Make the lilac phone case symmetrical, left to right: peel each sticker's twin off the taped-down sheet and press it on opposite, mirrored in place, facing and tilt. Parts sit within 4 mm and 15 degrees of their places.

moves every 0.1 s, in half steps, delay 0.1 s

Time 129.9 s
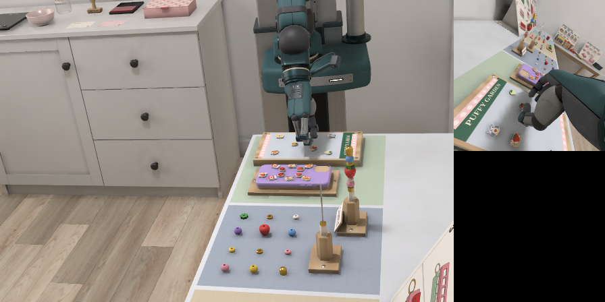C528 R529676581514598489473494404010t518529606i518565608m506543574e530568681

R502500501500470526500
R503498499500470526500
R503498499500470526500
R502500501498470525500
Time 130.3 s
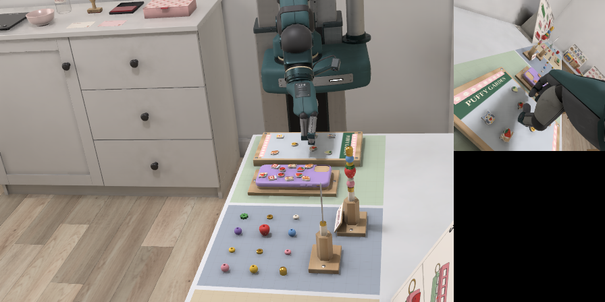C528 R529676581498600491497491400010t518529606i518565608m506543574e530568681

R502500501498470525500
R504500502500470526500
R504500500500470526500
R503500499498470525500
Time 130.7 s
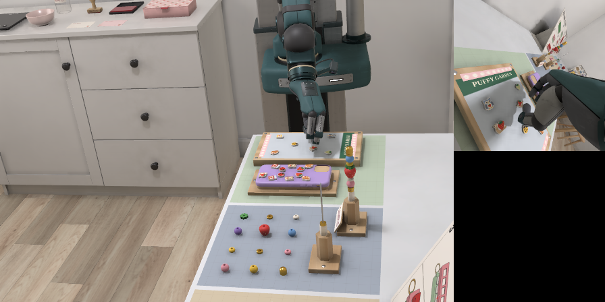C528 R529676581482598488521492402010t518529606i518565608m506543574e531568681

R502500501498470525500
R502500501498472525500
R502502501499474523500
R502502501500480517500
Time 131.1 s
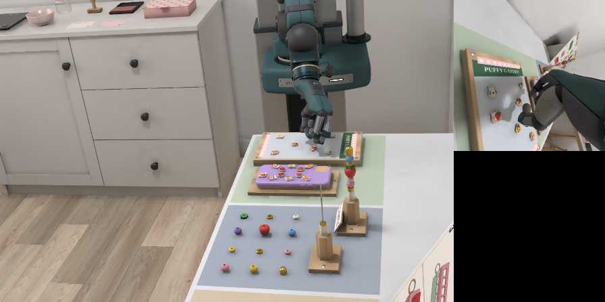C528 R528676581467593481542496409010t518529606i518565608m506543574e531568681

R502500501499486513500
R502500501500492506500
hold
hold
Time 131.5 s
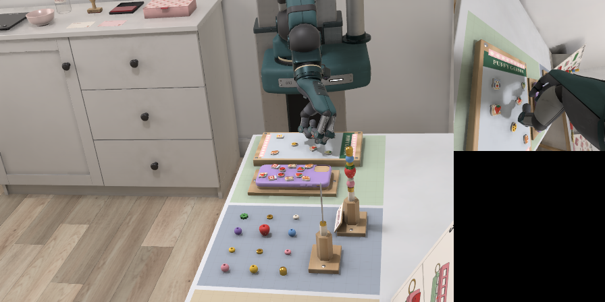C528 R529676581462590478550500413010t518529606i518565608m506543574e532568681

hold
R498514499500500500500
R498528499
R498530499
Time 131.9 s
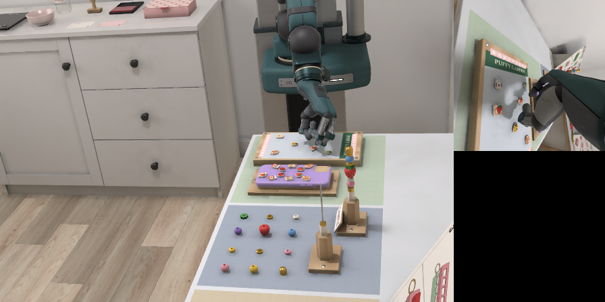C528 R528679581462590478550500413010t518529606i518565608m506543574e532569679

R498520499
R500510500
hold
Rt500505500i500496500
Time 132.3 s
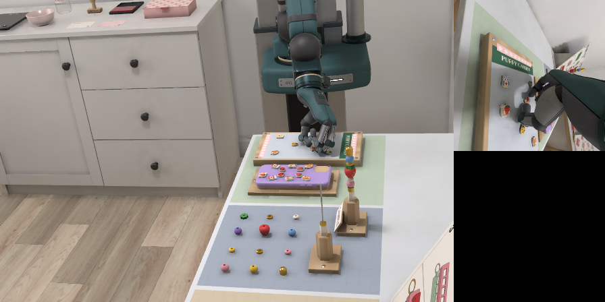C528 R528682581462590478550500413010t518529606i518565607m506543574e532569677

hold
Ri500496500
Ri500496501
Ri500500501
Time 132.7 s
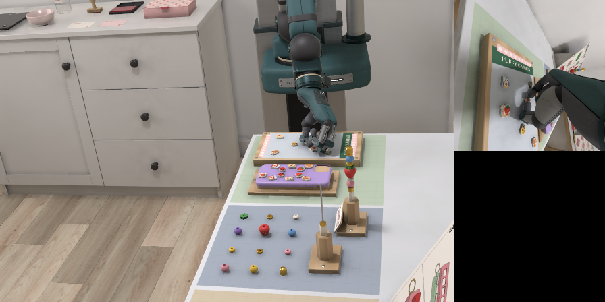C528 R529681581462590478550500413004t517533607i518561608m506543574e532569677

Rt500498499i500499499
Rt500500498i500498498m500500497
hold
R499502502t501502499i501496499m500500497
Rm500500497
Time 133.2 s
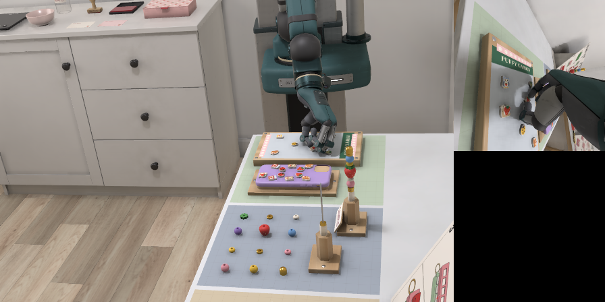C528 R528682581462590478550500413004t518533605i518561607m506543571e532569677

Rm500500497
Rm500500497
Rm500500497
Rm500500497
Rt500501500m500501498
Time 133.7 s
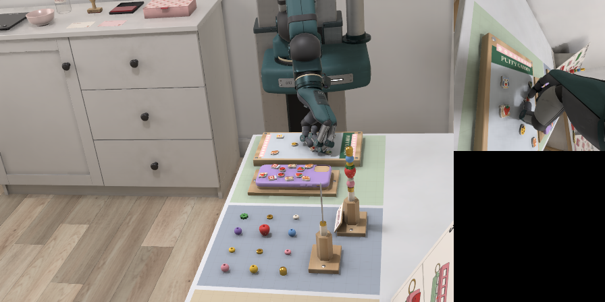C528 R528682581462590478550500413004t518533605i518561607m506544565e532569677

R499502502m500501498
R499496502
R499488502501498503500
R500486500502494505500t500502499i500497499
R500490500503490510500t500502499i500498500m500500501
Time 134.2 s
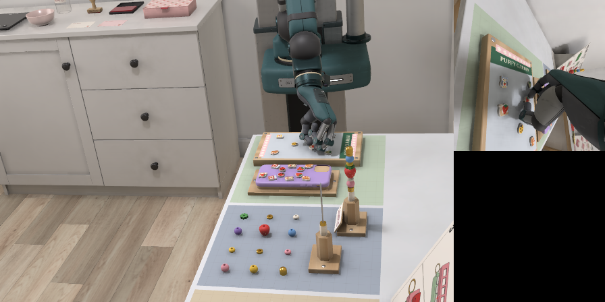C528 R528680581461589478551501414005t518533606i518560607m506545564e532569678

R501494498504486512500m500500502
R502492501507482516500m500499503
R502492501508478518500
R503492499508478518500
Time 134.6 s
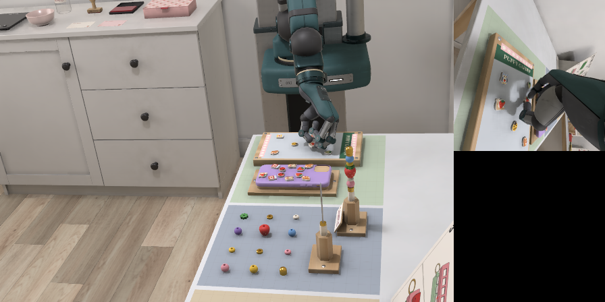C528 R528678581454585476561511422004t518533606i518560608m506544567e532568679

R503494499507478516500
R502494501507480516500
R502498501505484513500
R502502501503488508500
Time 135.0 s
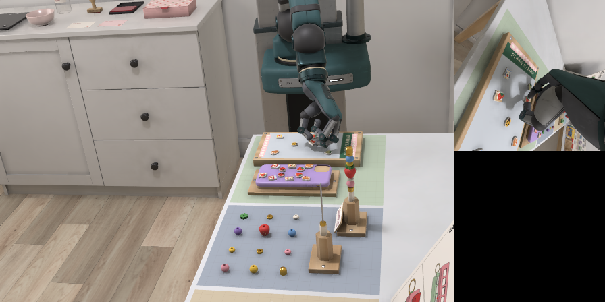C528 R529677581448581472570521432004t518533606i518560608m506544567e532568679

R502508501502492505500
R502508501t500501499
R502506501499498502500t500501500i500499500
Rt500499500i500501500
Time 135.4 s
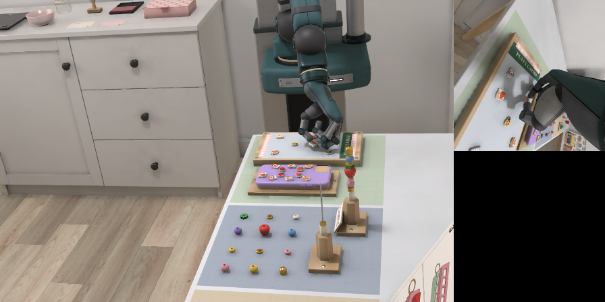C528 R529678581447580471572524435004t518533606i518560608m506544567e533569678

R500500500t500496501i500503500
Ri500504500
Rt500497500m500500503
Ri499502500m500500505
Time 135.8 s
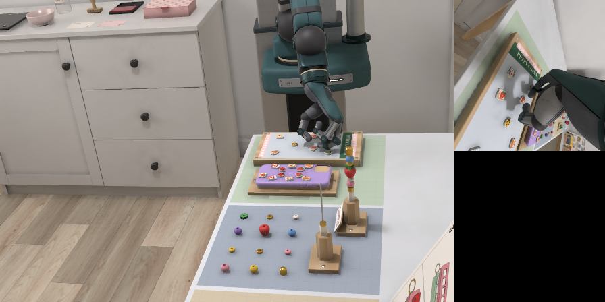C528 R529678581447580471572524435009t518529607i518564608m506543568e533569678

Rm500500505
Rm500500504
hold
hold
R502502501501502498500
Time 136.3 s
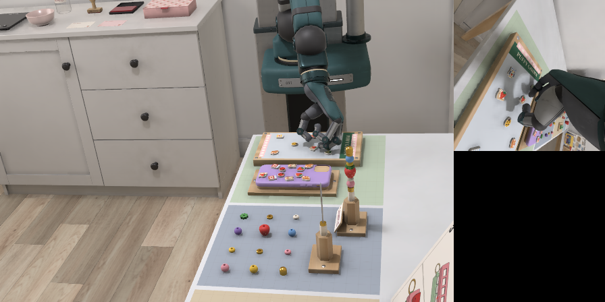C528 R529678581447580471572524435010t518529606i517565608m506543574e533569678

R502504501500506494500
R502504501499512491500
R500502500499518487500
R498500499499522482500
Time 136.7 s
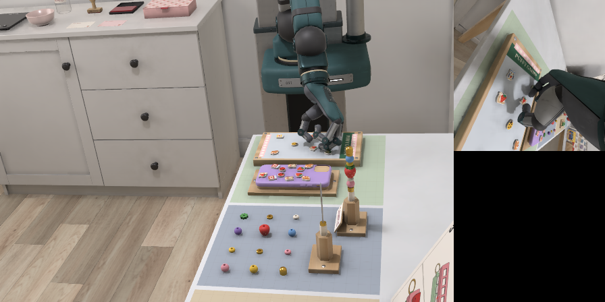C528 R529679581450583475568519429010t518529606i517565608m506543574e533569678

R498500499499526480500
R497502501498530478500
R496502500496532477500
R496500498496532477500
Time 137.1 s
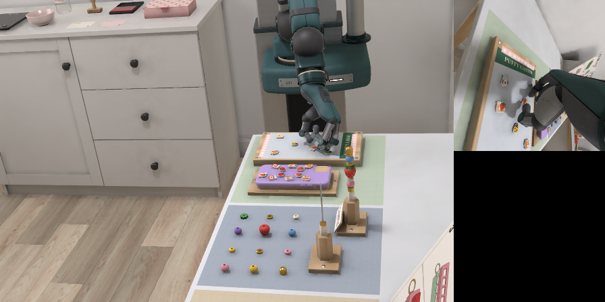C528 R529680581459590483554509416010t518529606i517565608m506543574e532569678

R498500499497530475500
R498500499497532475500
R496500500497532475500
R496500500497530475500
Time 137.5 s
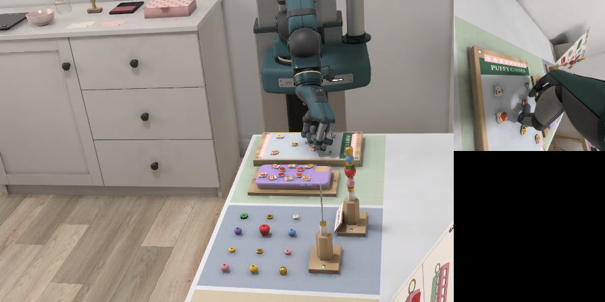C528 R529680581473596489534499406010t518529606i517565608m506543574e531569678

R497502501496530477500
R497502501497530475500
R496502500497530475500
R496502500497530475500
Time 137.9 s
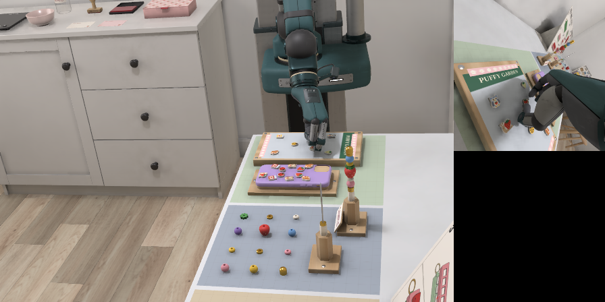C528 R529680582488599492511493401010t518529606i517565608m506543574e531569678

R497502501497530475500
R497502501495530474500
R497502501495530474500
R497502501495530474500
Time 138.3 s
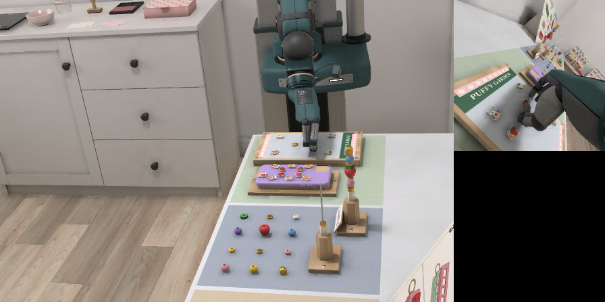C528 R529681582505599490488490401010t518529606i517565608m506543574e530569678

R497502503497530475500
R497502503497528475500
R497502501495528474500
R497504501495528474500
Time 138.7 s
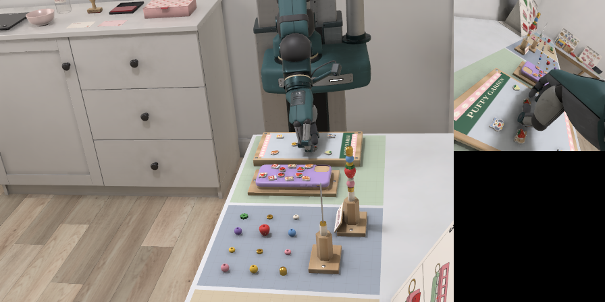C528 R530681582520597485465492406010t518529606i517565608m506543574e530569678

R497504501495528476500
R497504503496526477500
R497502501496522479500
R499502502498518484500
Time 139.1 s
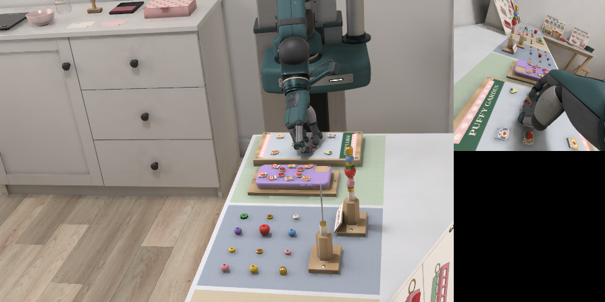C528 R530682582534591476446497416010t518529606i517565608m506543574e529569678

R499502502499514487500
R499504502499510491500
R498506499498506495500
hold
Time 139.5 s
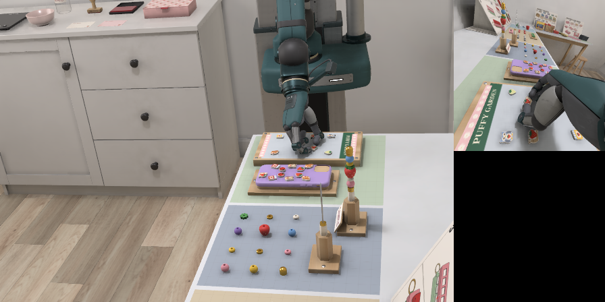C528 R530682582537589473441500419010t518529606i518564608m506543574e529569677

hold
Rt500505500i501495500
hold
hold
Rt499500500i499500500
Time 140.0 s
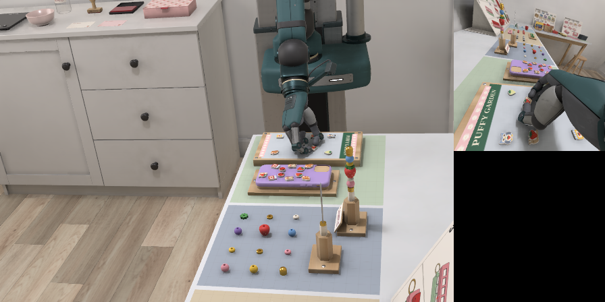C528 R530682582537589473441500419006t518532606i518561608m506543574e529569677

Ri500498499
Rt500501498i501496498m500500497
Rt500502499i501497499
Rt500503499i501496499m500500497
Ri500496499m500500497
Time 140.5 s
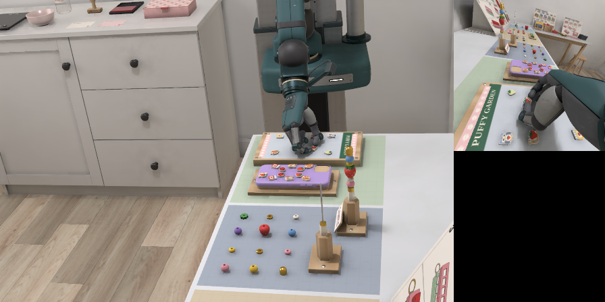C528 R530682582537589473441500419005t518532606i519561607m507543571e529569677

hold
Rm500500497
R502502501
R502494501m500500497
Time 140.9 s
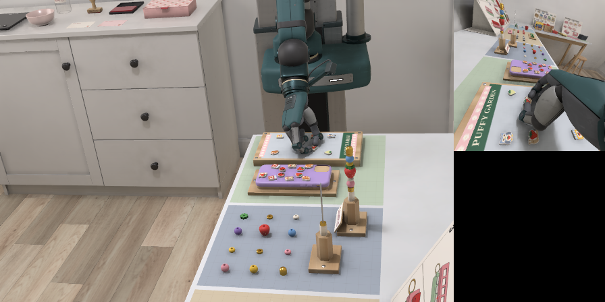C528 R530682582537589473441500419005t518532606i518561608m507543568e529569677

R498482499
R487470490502498505500t500502499m500501498
R474464479503494510500t500501499i500498499m500501500
R460474466505488519500m500500501
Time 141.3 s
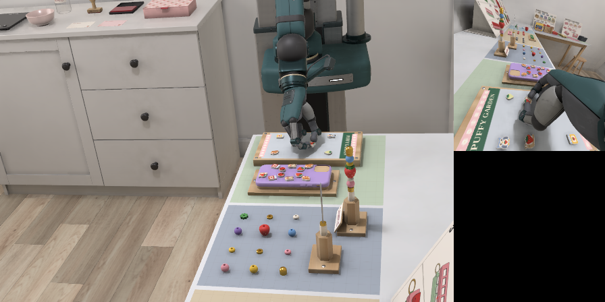C528 R527677580535590474442499418005t518532606i518561608m507544565e529568680

R448488457505482524500m500500502
R445496454507480526500
R447498455508478527500
R450498458508478527500
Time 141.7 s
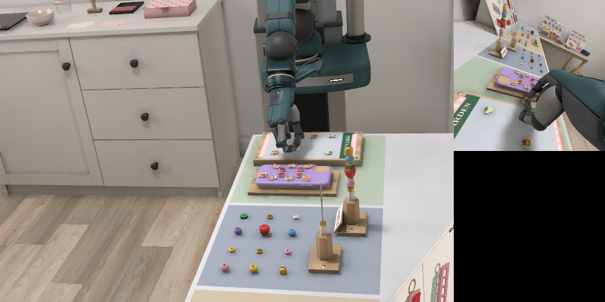C528 R516676571521596483455494411005t518532606i518561608m507544567e526571674

R449498460508478527500t500502499i501496499
R449498460507480525500
R451500461507482520500t500503498i501495498m500500499
R460506466505488515500m500500498
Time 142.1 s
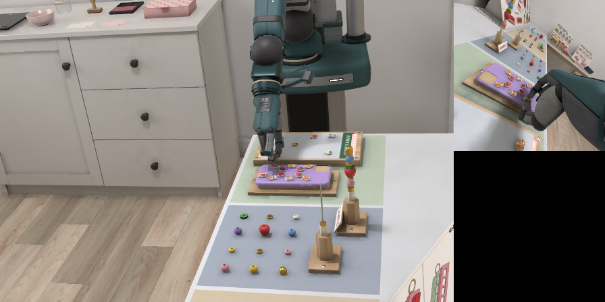C528 R506676563506599491470493405005t518532606i518560608m507544567e523575667

R469508476503492510500
R481504488500496506500t500502499i500496498
Ri500497498m500500501
Rm500500502
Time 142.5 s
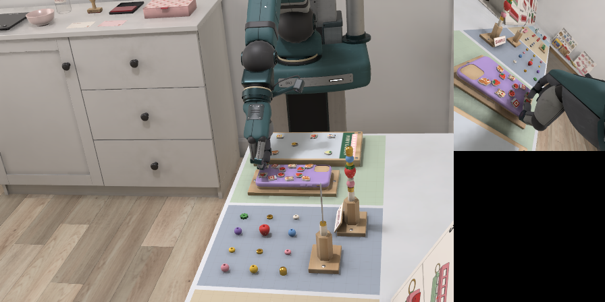C528 R501677559501600492474493404005t518532607i518560608m507544565e521577664

hold
hold
R500502500501498503500
R500504500502494505500
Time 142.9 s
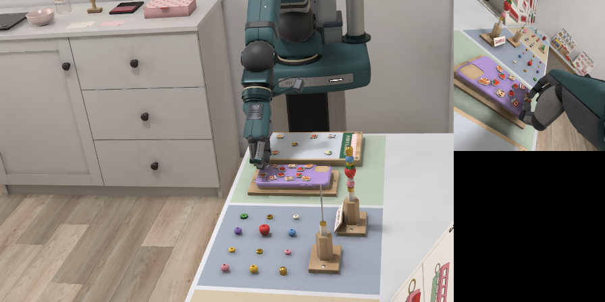C528 R501677560501600492475493404005t518532607i518560608m507544567e521577664

R501506498502492505500
R501506498502492505500
R500508500500494504500
R499508502501496503500t500501499i500498499m500500501
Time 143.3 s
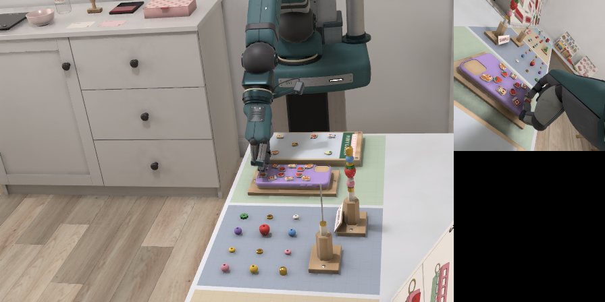C528 R501678559497600493480493402005t518532607i518560608m507544567e521578663

Ri500499500m500500501
R500502500t500499500i500501500m500500499
Rt500496501i500503500m500500499
Ri500503500
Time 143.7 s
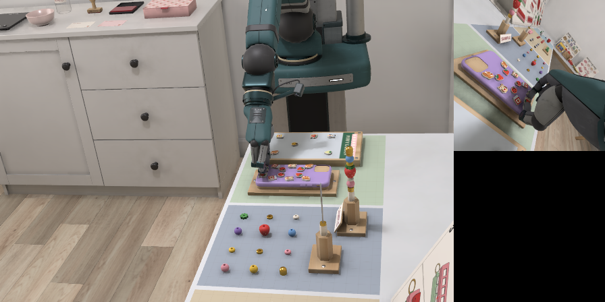C528 R501679559496600494481493402007t518531607i518561608m507544567e521578663

Rt500498500i500503500m500500503
Rm500499505
Rm500500505
Rm500500504
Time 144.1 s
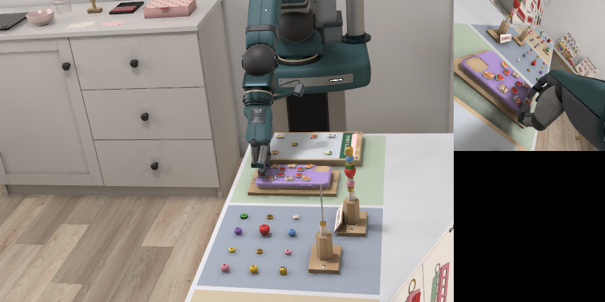C528 R501679559496600494481493402010t518529607i518564608m507543571e521578663

hold
Rm500500502
R500498500
R500496500
R500492500t500506500i500495500
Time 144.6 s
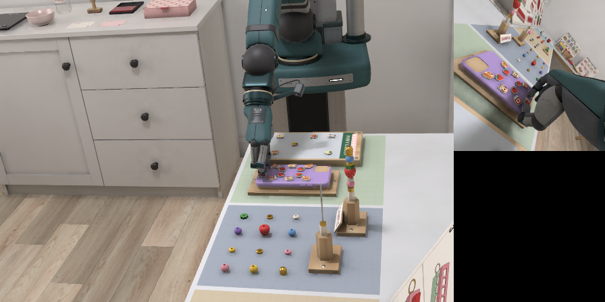C528 R501678559496600494481493402010t518529607i518564608m507544574e521578663

R498492499503502499500
R497496501506504496500i500495500
R496498500509504495500i501495500
R496500500509504495500
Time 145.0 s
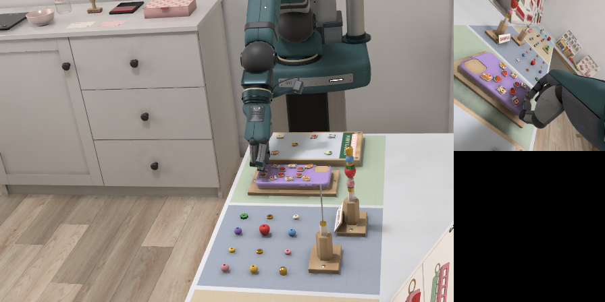C528 R501677560499600497479497402001t518535607i518558608m507544574e521578663

R498504499t500501500
R498508499t500502500
R500514500t500503500
R500516500t500500499i500498499
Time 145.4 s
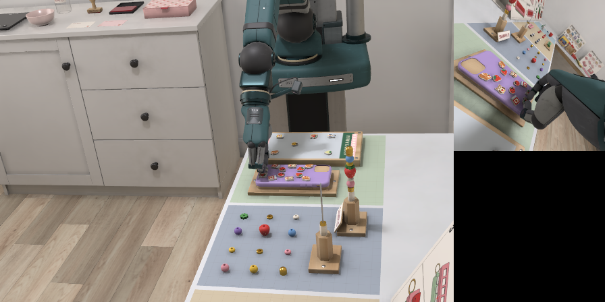C528 R501679560500600499477499403000t518537607i519556608m507544574e520579661

R500512500t500501498i500496498m500500497
Rt500502498
Rm500500497
Rm500500497
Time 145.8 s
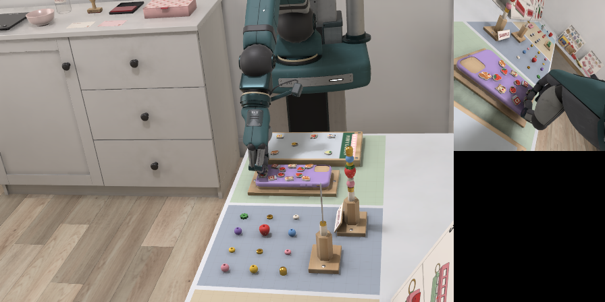C528 R500679559500600499477499403000t518538605i519553606m507544571e520580661

R501504503m500500497
R502488505m500500497
R505466509i500499500
R512440524t500494502i499506501m499500500
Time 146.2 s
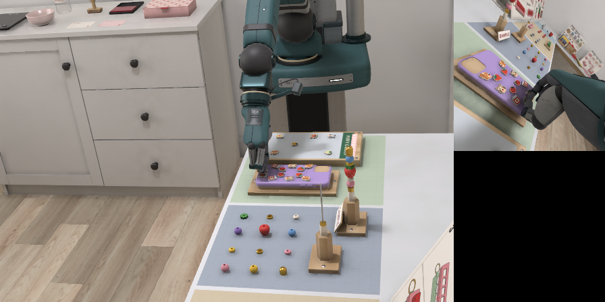C528 R501677560500600500478500403000t518539605i519552606m507544568e521578663

R523430544500498500500t499485503i498517502m500500502
R536436564500496500500t497480503i497519502m500500502
R544446576502494501500t498485501i498519500m500500502
R546458579503494499500t498490501m500500505
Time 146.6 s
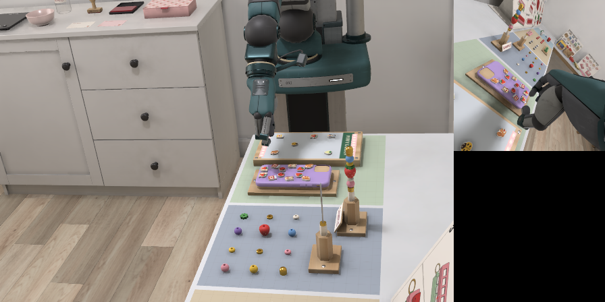C528 R508664572500600499480499402023t516520608i517572608m507544570e525569678

R542466571503494499500t499496499
R532476554
R522484537t501499499
R512492518500498500500
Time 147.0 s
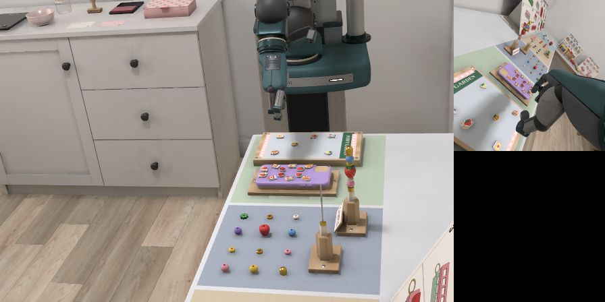C528 R514658585500600500483500401030t515516607i516578607m507544574e528565691

Rt501500500
hold
hold
hold
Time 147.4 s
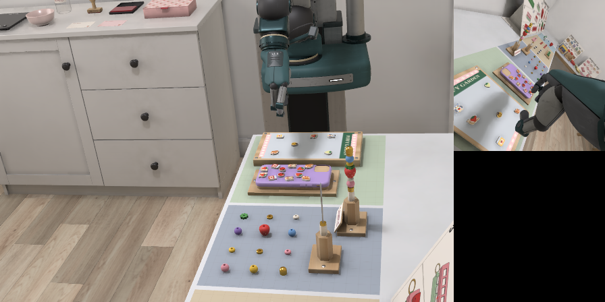C528 R515658585500600499484499401030t516516607i516578607m507544574e529564691

hold
hold
hold
hold
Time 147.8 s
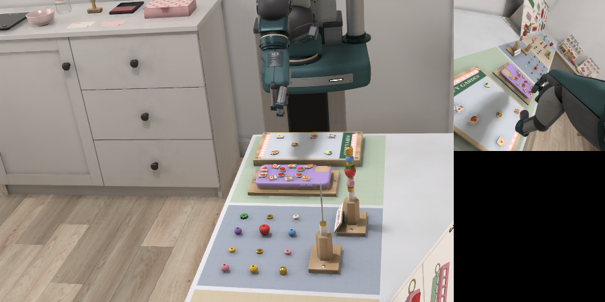C528 R515658585500600499484499401030t516516607i516578607m507544574e529564691

hold
hold
hold
hold
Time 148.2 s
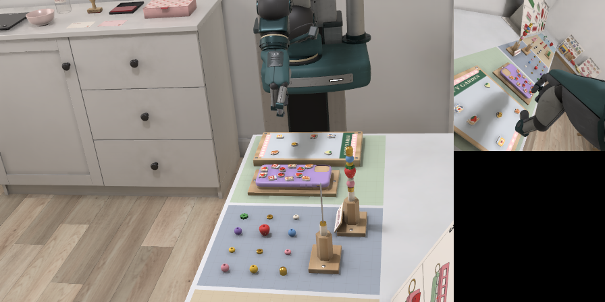C528 R515658585500600499484499401030t516516607i516578607m507544574e529564691

done
